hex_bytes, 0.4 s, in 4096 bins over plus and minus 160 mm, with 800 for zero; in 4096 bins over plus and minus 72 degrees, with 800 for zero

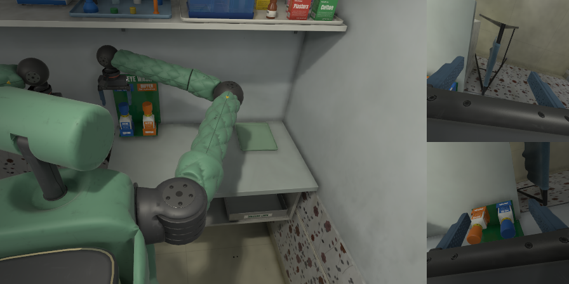R -389 673 1078, 0 100 0, -99 0 -11, 100. L -552 635 840, 0 100 0, -98 0 -19, 110. Camera 957, 4 63 78, 100 -6 0

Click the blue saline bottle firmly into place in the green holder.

8638017EA7FE7F67ED1817FC801803800800800000
